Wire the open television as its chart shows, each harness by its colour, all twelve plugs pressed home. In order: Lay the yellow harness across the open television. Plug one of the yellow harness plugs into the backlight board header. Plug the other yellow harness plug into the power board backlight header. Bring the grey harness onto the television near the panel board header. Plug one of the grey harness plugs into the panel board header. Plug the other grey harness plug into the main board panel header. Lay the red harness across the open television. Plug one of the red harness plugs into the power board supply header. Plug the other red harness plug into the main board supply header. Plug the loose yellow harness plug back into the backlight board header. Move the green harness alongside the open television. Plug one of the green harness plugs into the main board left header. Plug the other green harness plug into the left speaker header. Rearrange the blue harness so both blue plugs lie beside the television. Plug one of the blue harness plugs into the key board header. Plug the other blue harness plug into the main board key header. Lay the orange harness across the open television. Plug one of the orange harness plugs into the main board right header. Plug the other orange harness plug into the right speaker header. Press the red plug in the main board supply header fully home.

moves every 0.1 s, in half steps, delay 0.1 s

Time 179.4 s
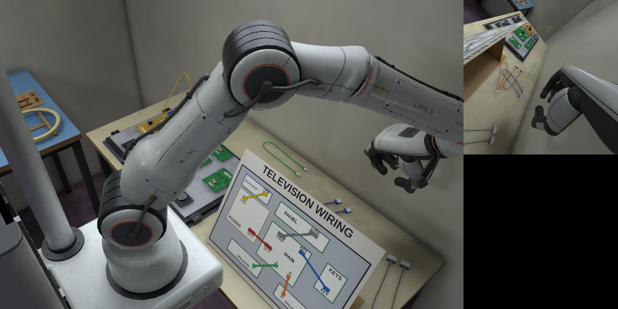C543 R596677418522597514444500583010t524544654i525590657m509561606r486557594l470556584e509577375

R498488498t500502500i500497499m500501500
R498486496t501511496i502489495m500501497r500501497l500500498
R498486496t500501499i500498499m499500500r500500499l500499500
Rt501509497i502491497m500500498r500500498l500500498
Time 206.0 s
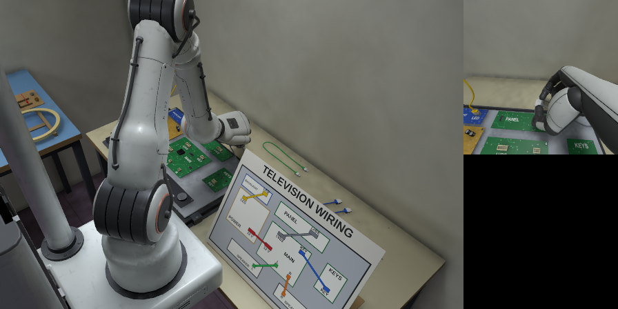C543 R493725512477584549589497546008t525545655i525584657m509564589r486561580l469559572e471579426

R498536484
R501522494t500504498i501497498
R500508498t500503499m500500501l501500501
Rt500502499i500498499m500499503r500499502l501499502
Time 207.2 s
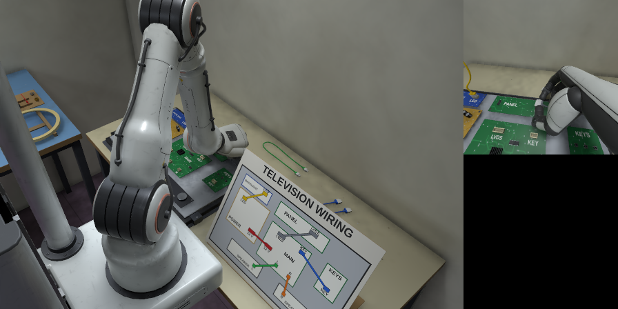C543 R491733512475585547588500548007t525545655i525584657m509562596r486559585l469557577e471583430

R500500498
R500504498
R500508496
R500510496500498500500
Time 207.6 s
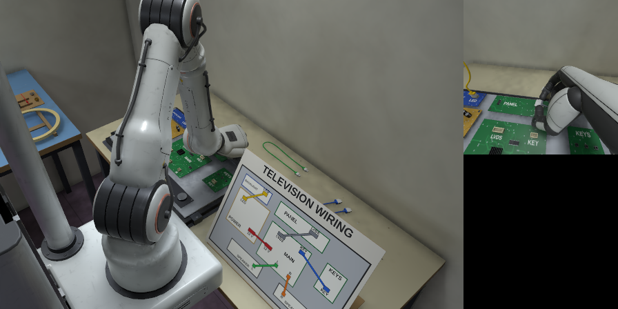C543 R491734512475585547588500548007t525545654i525584657m509562596r486559586l469557577e472584431

R500512496
R500512496
R500514496500498500500
hold
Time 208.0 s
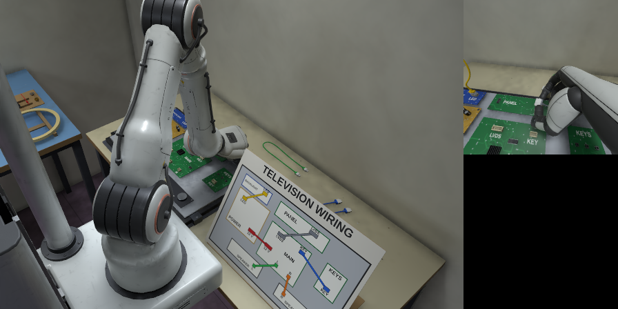C543 R491735512474585547587499549007t526544654i525584656m509562596r486559586l469557577e472585431

hold
hold
R502508498
R504506500
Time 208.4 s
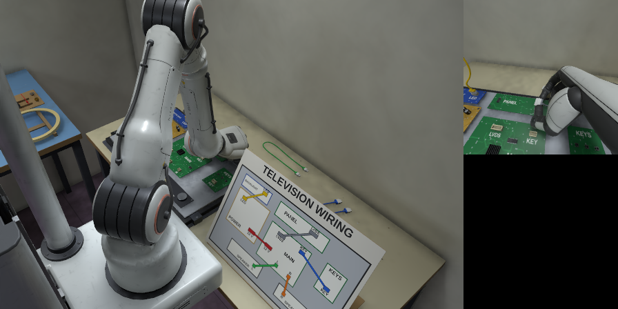C543 R491735512474585546587499550008t527544653i525584656m509562596r486559586l469557577e473585431

R506506501t497503500l501500501
R508506503i500499500
R506502503t500503500i500499500m500500501
R504504500r500499501
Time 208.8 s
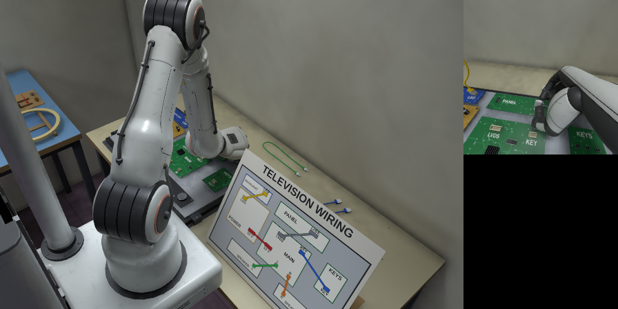C543 R491736512474585546587500550008t524543654i526583656m509562596r486559586l470557578e473586432

hold
R504504500m500500501
R500498498
hold
R502500500
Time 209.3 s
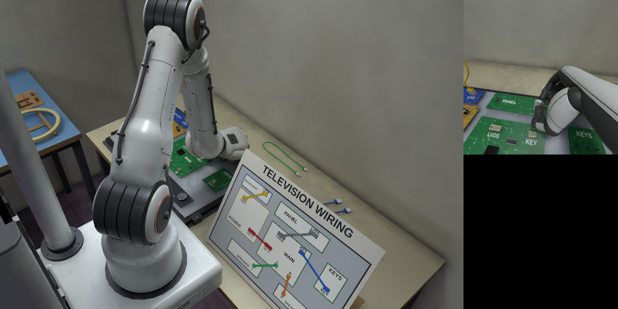C543 R491736512474585546587500550007t525544655i526583656m509562597r486558587l470557578e473586432

Rt500503499
hold
hold
Rl500500501
hold
hold
hold
Rl501500500
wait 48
R506496503
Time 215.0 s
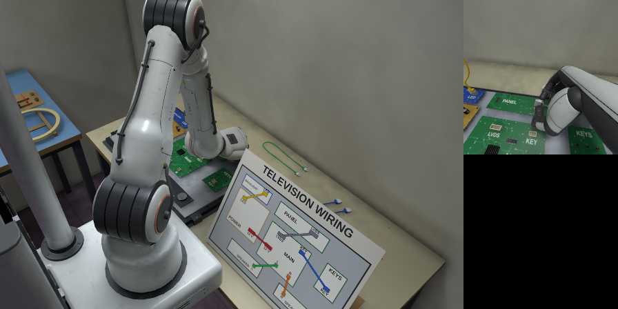C543 R491736512474585546587500550007t525544655i526583656m509562597r486558587l470557579e473586432

R508492503i500501500m500500503r500500502l500499502
R508490503t500503500i500503500r500499504
R506490503i500504501m500502505r500499506l500500502
R506490503m500500503r500499504l500500502
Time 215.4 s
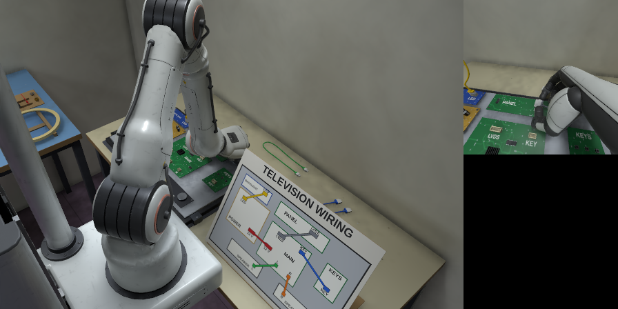C543 R492735512474585546587500550010t524542655i526585656m509562601r486557591l469556581e473585431

R507488505t500505499i499502500m500500503r500500503l500500502
R507490505t500505499m500500502l501500502
R508492503t500505499m500500503l501500502
R506492503t500502499
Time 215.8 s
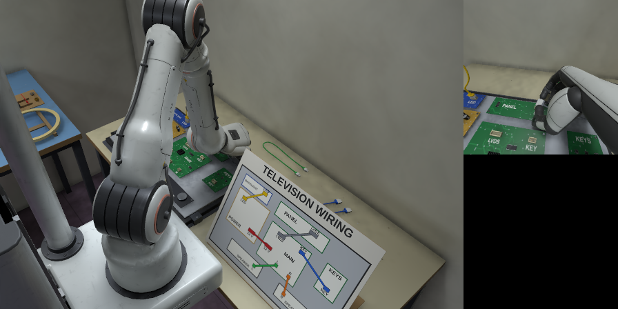C543 R493733513474585546587500550006t525547655i525588657m509562604r486557594l470556584e473584430

R506492503t500499500l500499501
Ri500499500
hold
hold
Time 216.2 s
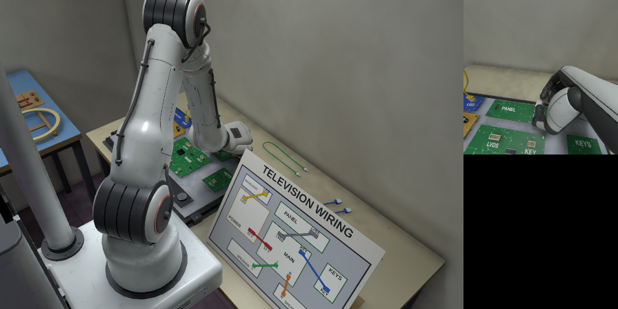C543 R494732514474585546587500550007t524546655i525588657m509562606r486557594l469555585e473583430

hold
R502500500495498509500t500498500i500501500
R504504502490498521500i500502500
R508502503487500525500t500498500
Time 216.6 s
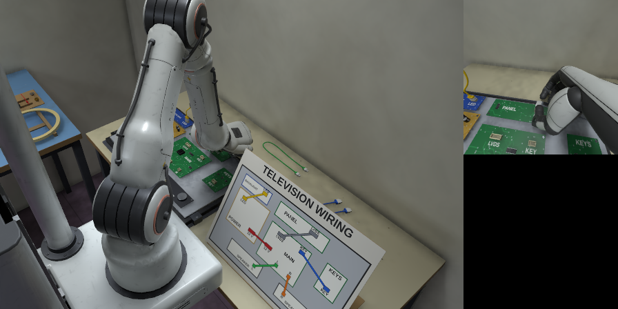C543 R494733514467584543586508550009t524545655i525588657m509562606r486557594l469555585e475583429

R506502501487498523500
R504500500490498519500
R502500498490498517500
R502500498490500513500
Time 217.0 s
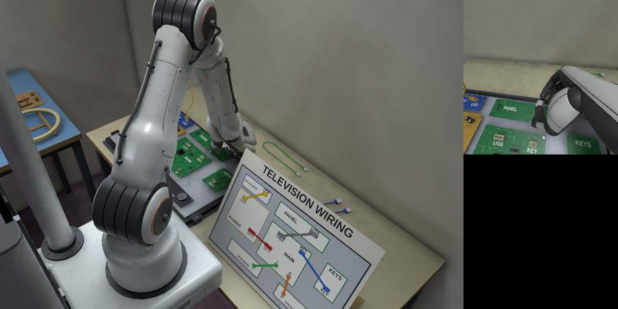C543 R494733514454582535583525550010t524544655i525589657m509562606r486557594l469555585e479583427

R504498498495500507500
hold
hold
R498498496
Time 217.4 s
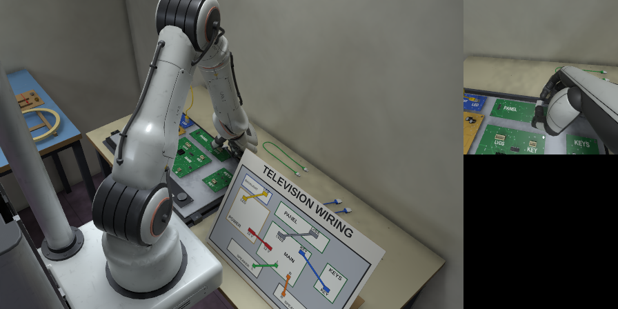C543 R495733514451581533582529549010t524544655i525589657m509562606r486557594l469555585e480584427

hold
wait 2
R500500496
hold
R500500496
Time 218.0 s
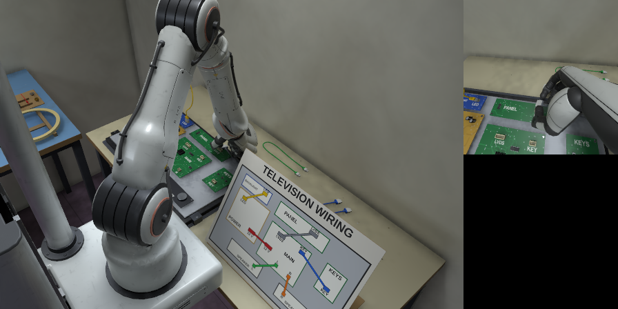C543 R494734514451581533582529549010t524544655i525589657m509562606r486557594l469555585e480584427

R500500496
R500502496
R500502496
hold
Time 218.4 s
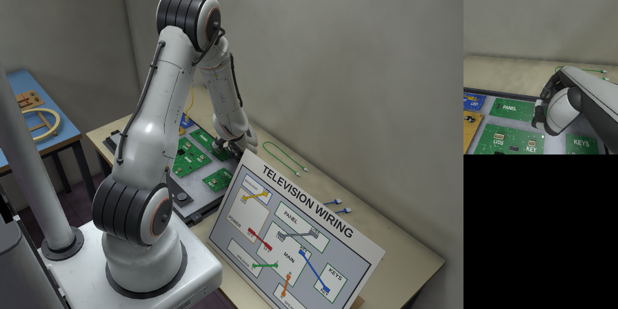C543 R494734514451581533582529549010t524544655i525589657m509562606r486557594l469555585e480584428

R500500498
hold
R500500498
hold
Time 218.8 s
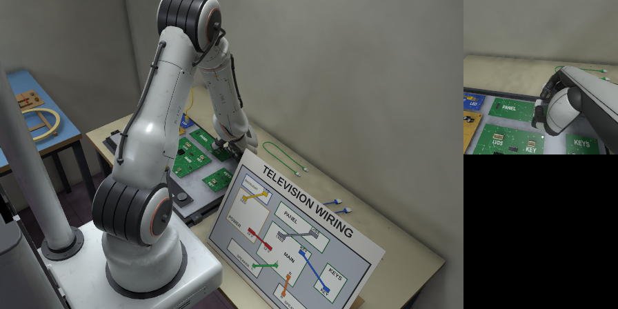C543 R495735514451581533582529549010t524544655i525589657m509562606r486557594l469555585e480584428

R500500496
hold
R500498498
hold
Rt499500500
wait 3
R498498496t500502500i500498500
Rt500505500i501495500
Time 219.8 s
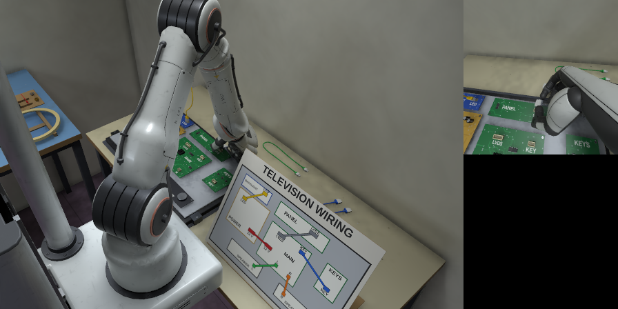C543 R495735514451581533582529549010t524544654i525589657m509562606r486557594l469555585e480584428

Ri501495500
Ri501494499
R500498498t500500499i500498498m499500499
Rt500502498i500496497m500500496r500500497l501501498
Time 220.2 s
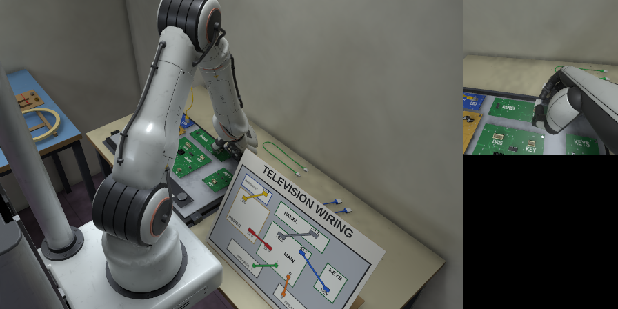C543 R495735514451581533582529549006t525547655i526586658m509562606r486557594l469555585e480584428

Rt500505497i500495497m500499495r500500496l501501496
Rt500503499i500497499m500500495r500500496
Ri500498499m500500495r500500496l501501496
Rm500500496r500500496l501501497
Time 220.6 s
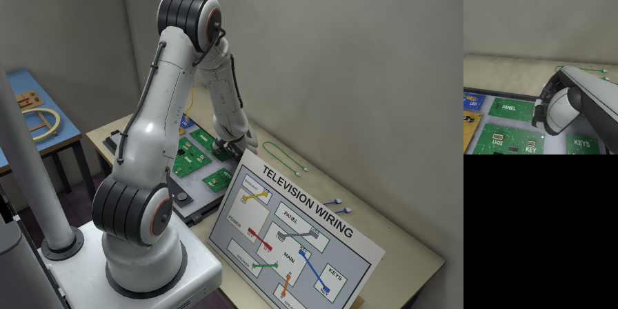C543 R495735514451581533582529549006t525546654i525585656m509562599r486557589l470556580e480584428

Rm500500496r500500496l500501497
Rt500502499m500501496r499501497l500501497
R500492498
R500484500m500500499r499502498
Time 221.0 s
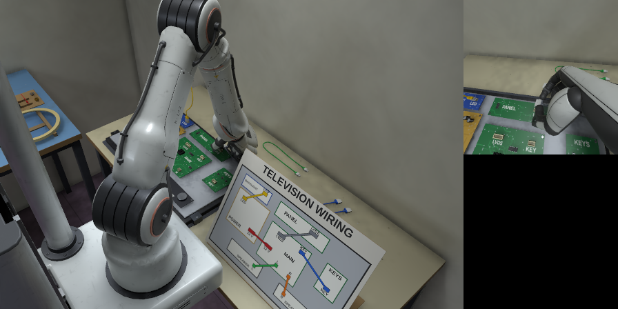C543 R495735514451581533582529549007t524546654i525585656m509563594r486558585l470558576e480584428

R498468502504492498500m500500501r500502499
R494452503508484497500r500501500l500499501
R487436507517470496500
R477430507523456497500
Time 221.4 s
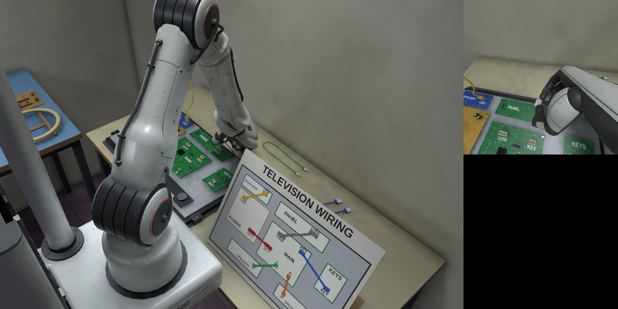C543 R493725515450580533576523561007t524546654i525585656m509563595r486559585l469557577e480580423

R470434503523444497500t500503499l501500500
R464440498523438497500m500500499r500501499l501501499
R464454494519436496500t501504498i501497499m500500498r500501497l501501498
R467468490515436496500i501496499m500501496l500501497
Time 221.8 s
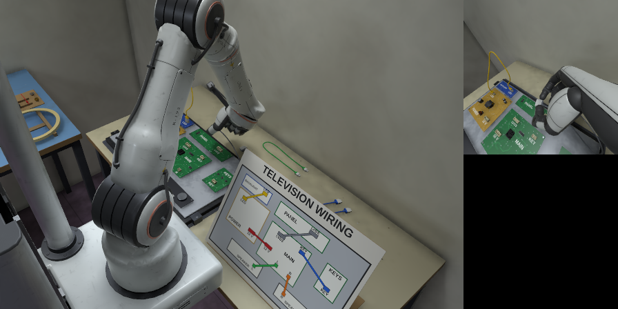C543 R486712515442579520543509590007t524546654i525585656m509563594r486559584l469558576e483578418

R467480486512434497500t501505498r499501497l500501497
R470488482510432497500m500501497r499501497
R472498479508432497500t500506498i500495498
R474508477506432497500r500501499
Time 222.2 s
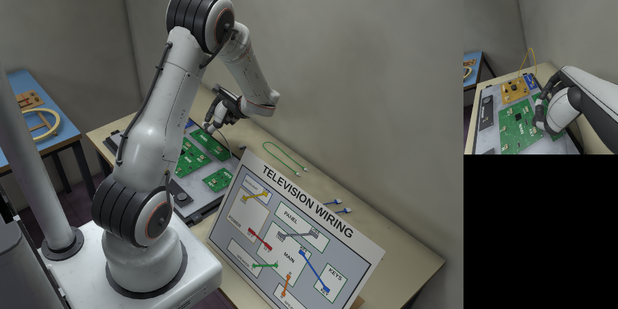C543 R479710511441581499500501600007t525546654i526586657m509564590r485560580l469559573e486581421

R479520475506432497500
R481530474504434496500
R485544474502438496500
R489556475502440496500
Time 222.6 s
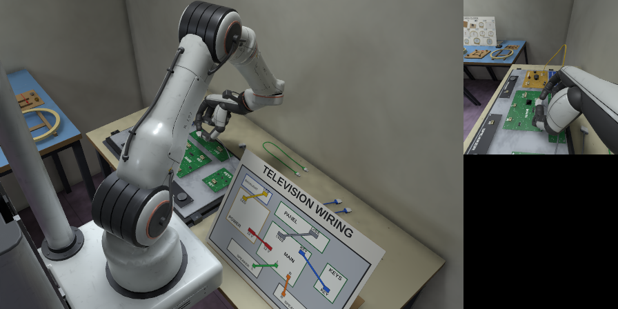C543 R475717504454584471447499585007t524546654i525586657m509564590r486561580l469559573e490594432

R492560479502454498500
R498556486500472498500
R499540492500486498500
R498524496
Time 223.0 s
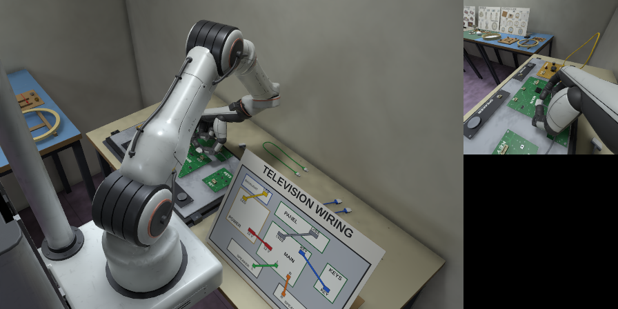C543 R475729501463584461427500569007t524546654i525586657m509564590r486561580l469559573e491606440

R498510498t501505498m500500499r500501499l500500499
Rt501503499i501497499m500499500l501500500
R500498498m500499503r500499502l501499502
Rm500499505r500498504l501499503
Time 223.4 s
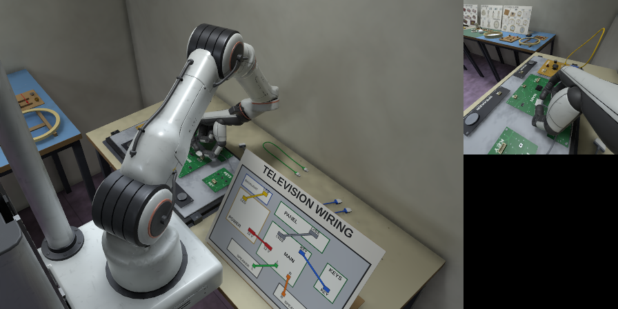C543 R475731501464585461427500569007t525546654i525585657m509563590r486561580l469559573e491606440

Rt500502499r500498504l501499504
R504498496m500500503r500499503
R506498497
R504502496
